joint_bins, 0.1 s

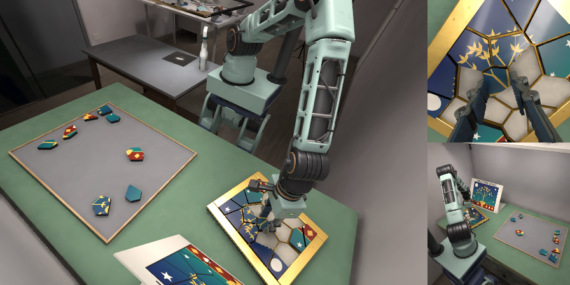R joints -53 51 -13 94 17 37 83, 414 368 42, 0 0 -100, -78 -62 0, 36. Torso joints 406. Base. Camera 754 327 628, -62 -33 -71, -56 82 11

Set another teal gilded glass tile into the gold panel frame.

128 128 128 128 128 128 128 95 128 128 128 128
